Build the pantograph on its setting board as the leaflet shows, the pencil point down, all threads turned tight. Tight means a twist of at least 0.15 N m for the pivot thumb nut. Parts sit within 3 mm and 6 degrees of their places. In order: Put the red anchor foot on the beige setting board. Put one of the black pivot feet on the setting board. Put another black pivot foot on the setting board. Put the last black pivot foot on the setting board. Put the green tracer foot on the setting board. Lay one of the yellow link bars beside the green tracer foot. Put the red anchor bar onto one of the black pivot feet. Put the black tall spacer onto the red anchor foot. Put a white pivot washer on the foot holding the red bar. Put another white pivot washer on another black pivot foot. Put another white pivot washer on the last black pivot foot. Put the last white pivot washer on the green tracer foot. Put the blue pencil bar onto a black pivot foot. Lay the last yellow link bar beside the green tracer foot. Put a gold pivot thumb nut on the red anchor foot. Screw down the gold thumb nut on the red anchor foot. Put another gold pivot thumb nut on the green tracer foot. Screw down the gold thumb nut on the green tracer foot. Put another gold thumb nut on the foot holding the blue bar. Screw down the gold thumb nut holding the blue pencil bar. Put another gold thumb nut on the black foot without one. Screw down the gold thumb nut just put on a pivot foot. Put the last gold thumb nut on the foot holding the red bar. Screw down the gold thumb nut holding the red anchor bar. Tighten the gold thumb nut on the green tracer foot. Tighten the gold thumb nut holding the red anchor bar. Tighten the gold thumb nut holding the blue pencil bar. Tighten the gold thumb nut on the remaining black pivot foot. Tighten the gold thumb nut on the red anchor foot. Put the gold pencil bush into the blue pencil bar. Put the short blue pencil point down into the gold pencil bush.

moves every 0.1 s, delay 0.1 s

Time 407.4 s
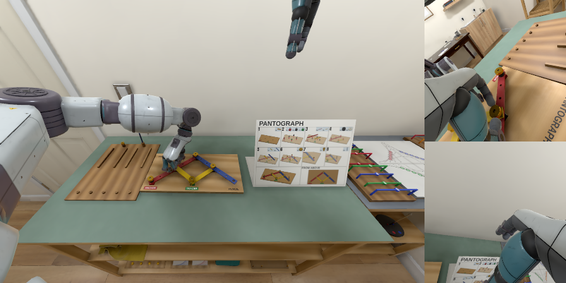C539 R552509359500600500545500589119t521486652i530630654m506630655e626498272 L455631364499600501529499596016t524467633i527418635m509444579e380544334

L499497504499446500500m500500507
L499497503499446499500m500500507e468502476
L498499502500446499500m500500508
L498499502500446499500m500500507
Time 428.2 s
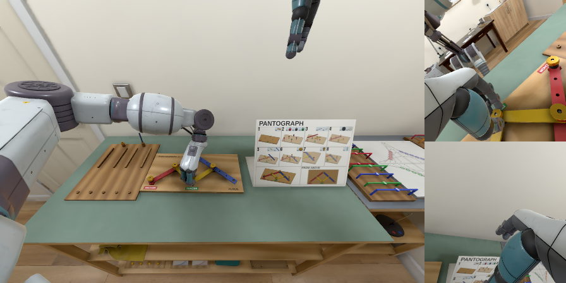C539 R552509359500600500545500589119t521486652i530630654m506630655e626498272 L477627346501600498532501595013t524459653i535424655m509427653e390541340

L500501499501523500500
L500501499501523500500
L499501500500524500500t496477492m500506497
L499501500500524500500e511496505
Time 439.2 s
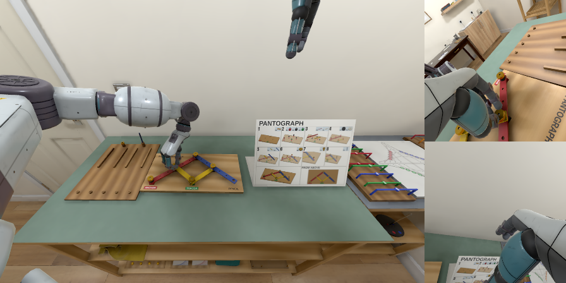C539 R552509359500600500545500589119t521486652i530630654m506630655e626498273 L455625365502600500548499588003t517449650i534423655m509429653e381537335

L498505502500499501500t499499499i500500499m500501499
Lt500500499i500499499e502497501
Lt500501500m500500499
L499504501501500501500i500499500
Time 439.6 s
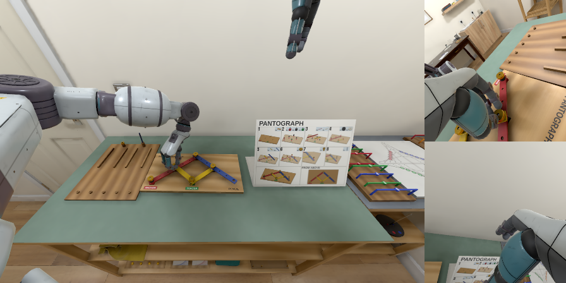C539 R552509359500600500545500589119t521486652i530630654m506630655e626498272 L455626365502600500547499588003t515448648i534421654m509429652e382536335

Lt501503501i500499500m500499500
L499503501t501508501i499495500m500494500
L498501502t504517504i499492501m500488502
L498500503t506523505
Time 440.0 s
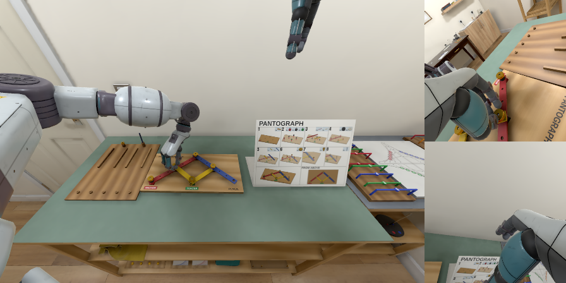C539 R552509359500600500545500589119t521486652i530630654m506630655e626498273 L455626365502600500548499588012t516452648i533417654m509423652e382536335

L498500503t508524505i500498500
Lt504510502i500502500
Lt500500501m501499501
Lt499495500
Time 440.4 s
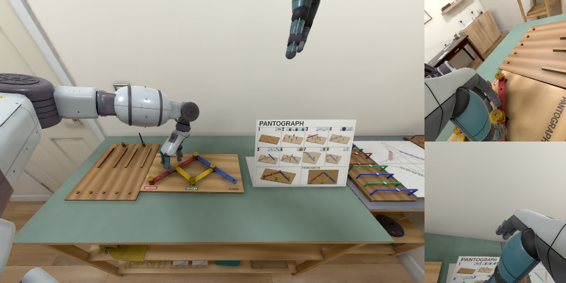C539 R552509359500600500545500589119t521486652i530630654m506630655e626498272 L454626366502600501547499588036t522472653i533415655m509416654e382536335

Li500502500m500500501
L500501500500498500500
L500502500499495500500t500494499i500503499m500502499
L500502500499492500500t500499500i500502500m500502500
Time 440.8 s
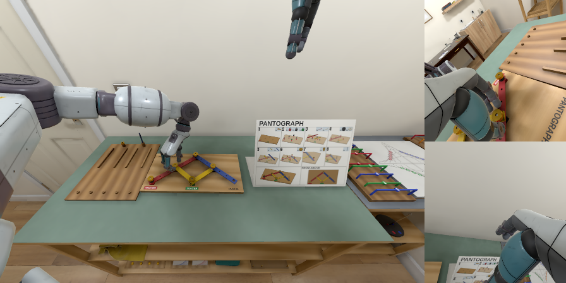C539 R552509359500600500545500589119t521486652i530630654m506630655e626498272 L454626366501600500545499589030t522467653i533417655m509417655e381536335

L500501500499492500500t500498500m500502500
L500501501499492500500t500495499i500503499m500503499
L500502500499493500500t499500500i501500500m500501500
L500502500m500499500
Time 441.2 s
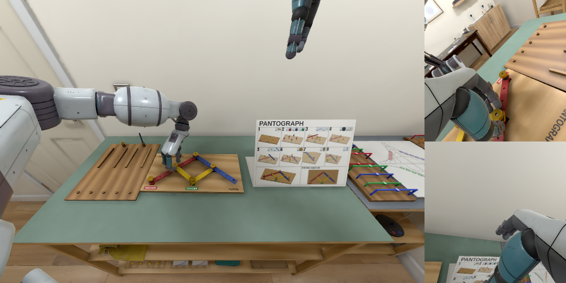C539 R552509359500600500545500589119t521486652i530630654m506630655e626498272 L454626366501600499535500594023t522463653i533420654m509420654e381537335

Lt500503501
Li500499500m500499500
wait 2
Lt500496500i500504500m500503500
L499500500t500494500m500505500
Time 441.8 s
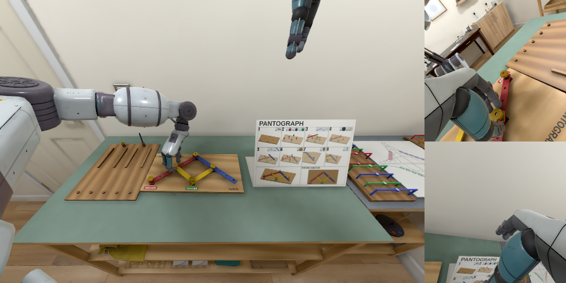C539 R552509359500600500545500589119t521486652i530630654m506630655e626498272 L454627366501600499534500594027t522466654i534419654m509418654e381538335

L499500500500501500500t500494500i500505500
Lt500495500i499500500m500505500
L500500500500502500500t500499500i499501500m500501500
L500500500500503500500t501490497i499505498m500504498
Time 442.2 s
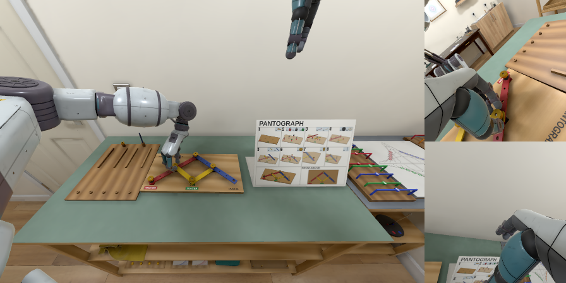C539 R552509359500600500545500589119t521486652i530630654m506630655e626498272 L454627366501600499535500594019t522461654i533421655m509422655e380538335

L500500500500511500500t502481493i499510497m499508496
L500501500501519500500t501482494e508496505
L501501499501524500500i499510497m500508497
L501501499501525500500
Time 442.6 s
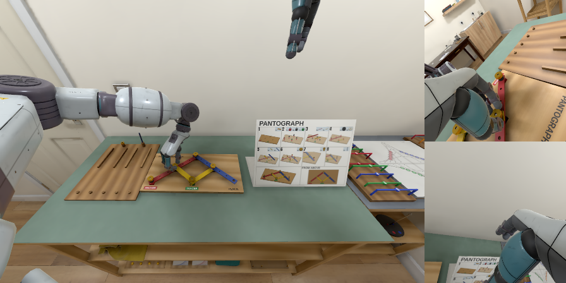C539 R552509359500600499545500589119t521486652i530630654m506630655e626498272 L454626365502600500555500584015t523458653i534423654m508424653e383536336

L500501499500526500500t500482494i498510497
L499501499500526500500t498481494m500507497e506495503
L499501499501525500500t497479492i498512496m500507497
L499501500501524500500t496477491i498513496m500507497
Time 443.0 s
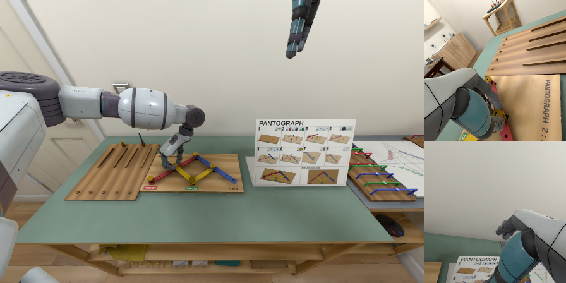C539 R552509359500600500545500589119t521486652i530630654m506630655e626498272 L455627365502600499580499560013t527458653i534422654m508427653e384535337

L499501500500516500500
Lt493478492m500505498
hold
hold
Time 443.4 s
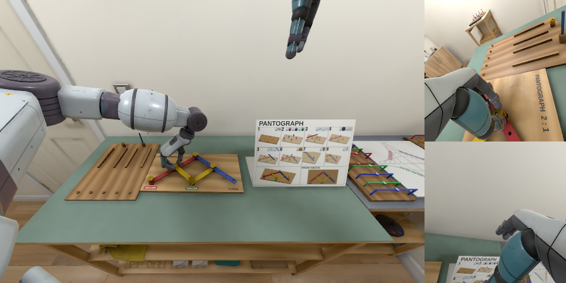C539 R552509359500600500545500589119t521486652i530630654m506630655e626498272 L455627365502600499588499548012t528457652i534422654m508428653e385535337

Lt492478492
Lt495489497i499507498m500503499
Lt501500500i500501500m500501500
Lt500501500i500499500m500499500
hold
Lt499500500i500499500m500498500
Lt499500500i500499500m500497500
L499495501500499500500t498505500i500495500m500493501
L499484501t495508500i500494500m501489502
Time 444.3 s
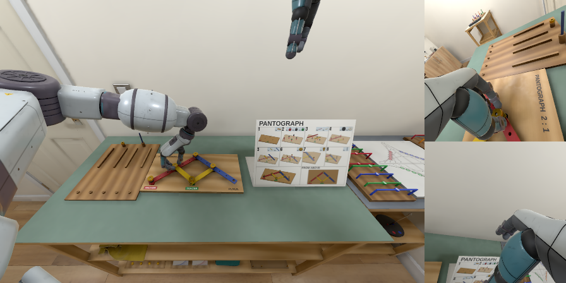C539 R552509359500600500545500589119t521486652i530630654m506630655e626498272 L455626365502600499588499548019t528461653i534419655m507424653e384535337

L503474500500493500500t494508500i500496500m502489502e500488499
L508471499500484500500t495504500i500499500m501495501
L513474500500474501500i500501500
L516483500499467501500m500501500
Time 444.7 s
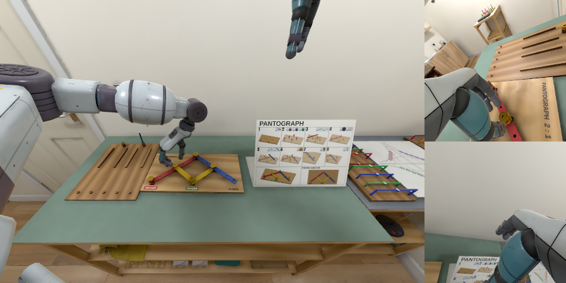C539 R552509359500600500545500589119t521486652i530630654m506630655e626498273 L457616365502600500577499564032t522468653i534416655m509415655e385531337

L518490500499464500500e505501503
L518496500499462500500e501502501
L518498500499461500500e498502499
L518500500499461500500e496504498
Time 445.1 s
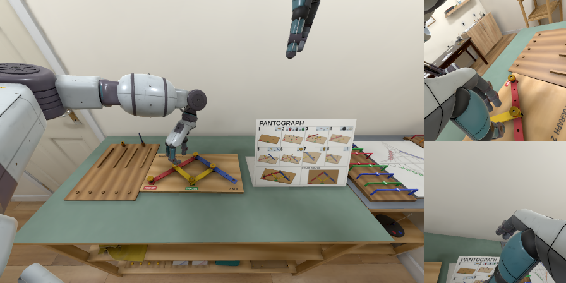C539 R552509359500600499545500589119t521486652i530630654m506630655e626498272 L464613364501600500535500593032t522468653i534416655m509416655e386531337

L518500500500461500500e491504495
L518502499500461500500e489505494
L518501500499461499500e486504492
L518501500499461499500e482503489
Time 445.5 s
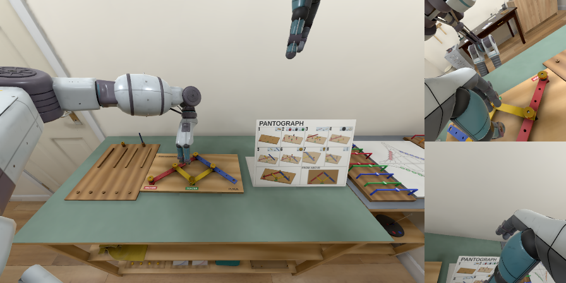C539 R552509359500600500545500589119t521486652i530630654m506630655e626498272 L472613365500600500483500599032t522468653i534416655m509416655e382533335

L518501499500460499500e479505487
L518500499500461499500e479501486
L518500499500461499500
L518499500500461499500
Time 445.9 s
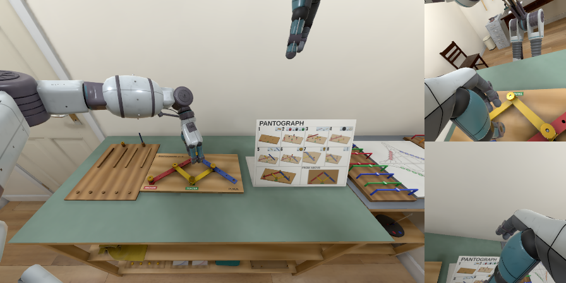C539 R552509359500600500545500589119t521486652i530630654m506630655e626498272 L479613365500600499435500576032t522468653i534416655m509416655e375533331

L518502499500460499500e479499484
L518501499500460499500
L518500499500461499500
L517501499500463499500
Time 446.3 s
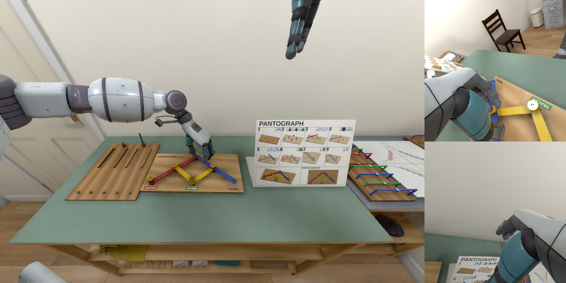C539 R552509359500600500545500589119t521486652i530630654m506630655e626498272 L486613365500600499405500532032t522468653i534416655m509416655e368532325

L516501499501466499500e492490492
L515501500501468500500
L513500499501471500500
L513500500501474499500
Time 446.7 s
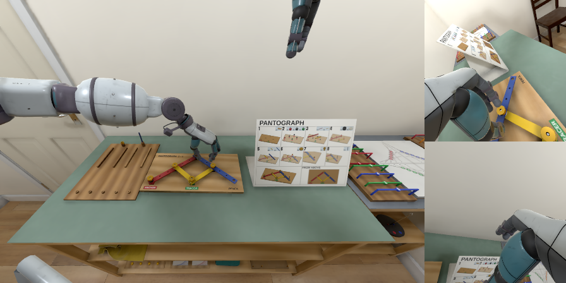C539 R552508359500600500545500589119t521486652i530630654m506630655e626498272 L492613364500600498401500488032t522468653i534416655m509416655e366527323

L512502500501476499500
L511504500501476500500
L510506499501476500500e509495506
L511508499501477500500
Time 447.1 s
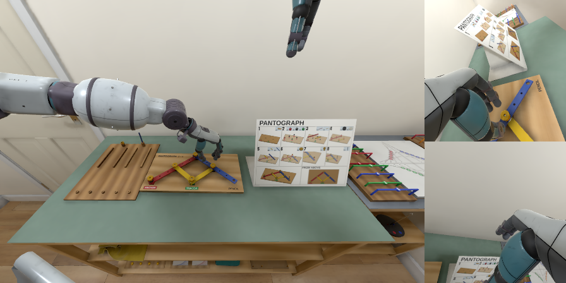C539 R552509359500600500545500589119t521486652i530630654m506630655e626498272 L497614364500600498410500456032t522468653i534416655m509416655e368524324

L510512500501480500500
L508520499500484500500
L505519500501490500500
L502511500
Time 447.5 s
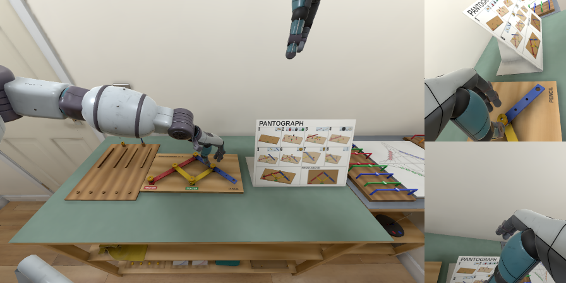C539 R552509359500600500545500589119t521486652i530630654m506630655e626498272 L500621364501600498422500437032t522468653i534416655m509416655e372528328

hold
hold
hold
hold
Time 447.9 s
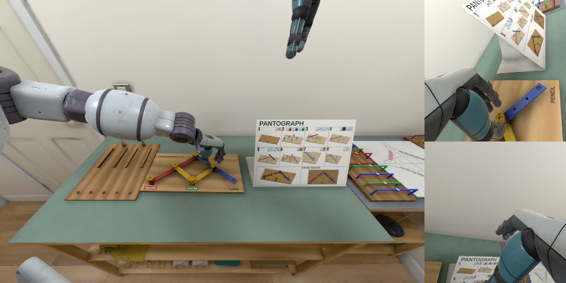C539 R552509359500600500545500589119t521486652i530630654m506630655e626498272 L500621364501600499422500437032t522468653i534416655m509416655e372529328

hold
L499506500
L498511500501500501500t500496499i499502499m500502499
L498514500t500499500i500502500m500501500e504503503
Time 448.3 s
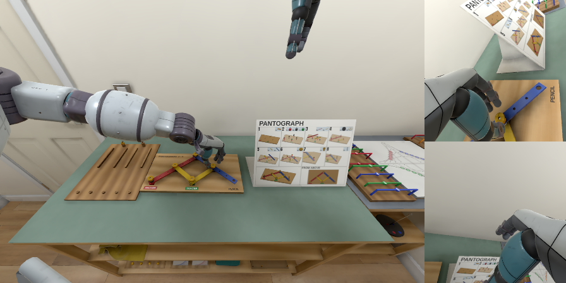C539 R552509359500600500545500589119t521486652i530630654m506630655e626498272 L500623364500600500422500437031t522467653i534417654m509416654e372530328

L500512501t500498500m500501500
L500507501t500493499i500503500m500503499
Lt501487497i499506498m500506498
Lt500501500i500501500m500501500
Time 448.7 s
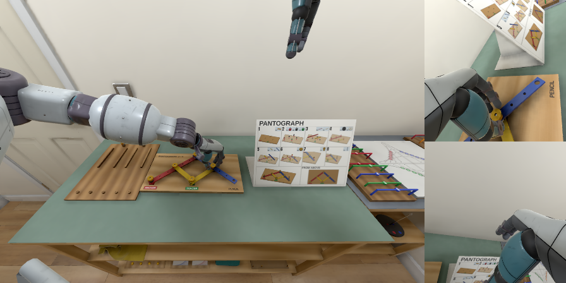C539 R552509359500600500545500589119t521486652i530630654m506630655e626498272 L499626364500600500422500437021t522461652i533420654m509420653e373530329

Lt499505501i500498500
Lt499506501i500497501
L500499500m500502501
L500497499t500501500m500504500
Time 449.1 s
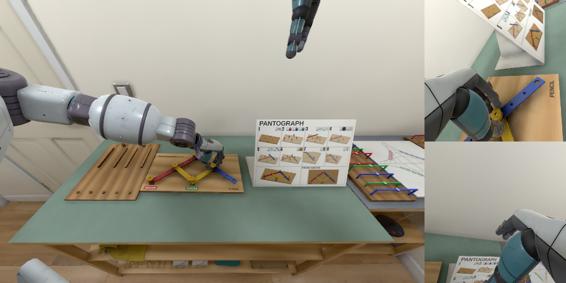C539 R552509359500600500545500589119t521486652i530630654m506630655e626498272 L499626364500600500422500437027t521466653i533418654m509419654e373530329

L500497498500501500500m500505500
Lm500505500
L500500499500501500500t500495499i500502499m500502499
L500500500500501500500t501486497i499507498m500506497
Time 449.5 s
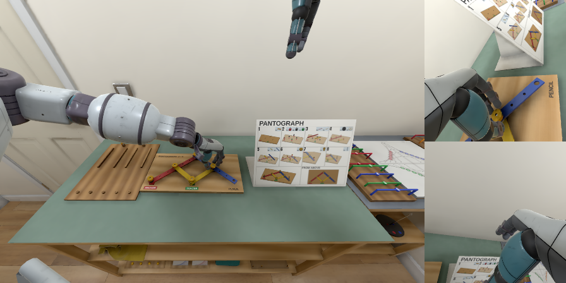C539 R552509359500600500545500589119t521486652i530630654m506630655e626498272 L499625364500600501422500438025t521466653i533418654m509422655e373530329

L500500499500502500500t502477494i499511497m499510495
Lt502479493i499510497m499511495
L499500499500506500500t501487497i500506499m499509497
L500501500500515501500t500495499i500503500m500506498e498499499
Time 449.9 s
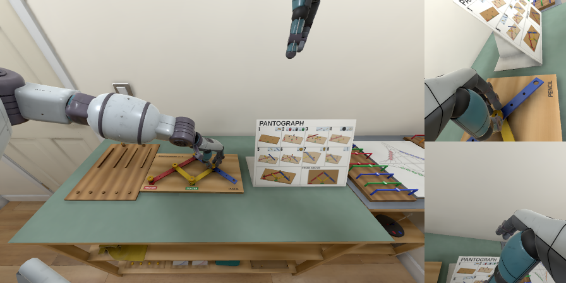C539 R552509359500600500545500589119t521486652i530630654m506630655e626498272 L499625364500600501419500441005t523451649i533426652m508425654e373529329

L500503500499522501500t500499500e500501500
L500504500499524501500t500499500
L499505500499524500500t500497499i500502500m500506498e501507501
L500504500500524500500t500496499e501510502
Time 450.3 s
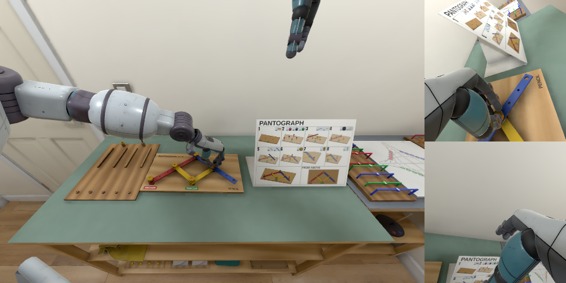C539 R552509359500600500545500589119t521486652i530630654m506630655e626498272 L499625364499600501405499468005t523452650i533427653m508425654e373529329

L499504500500525500500t500495498i499502499m500506497e503510503
L500505500499525500500t500494498i499502499m500507497e507508506
L500504500499525500500t500493498i499503499
L500504500499525501500t500492497
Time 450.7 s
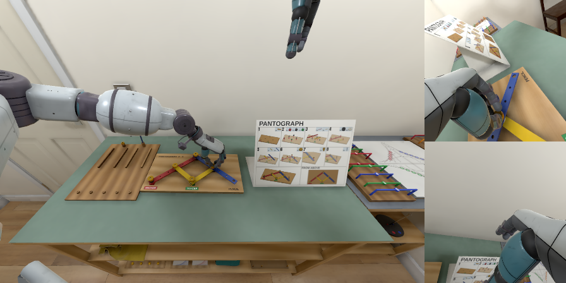C539 R552509359500600500545500589119t521486652i530630654m506630655e626498273 L500625365499600502400499501005t523452650i532427653m508426654e375533331

L500504500500525501500t500491497m500508497
L500504500499525500500t500490496i500504498m500508496
L500504500499524500500m500508496e515509510
L500504500499524500500t500488496m500509496e519506512
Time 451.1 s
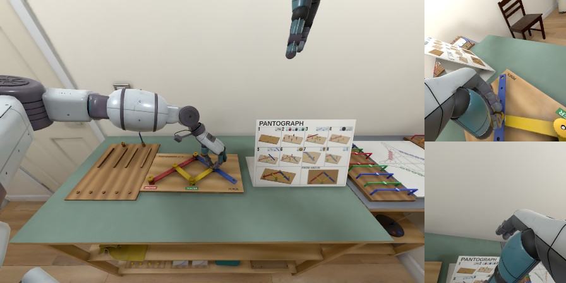C539 R552509359500600500545500589119t521486652i530630654m506630655e626498272 L500625365499600502406499533004t523452650i533428652m509426654e379537334

L501504500500520501500
hold
hold
hold
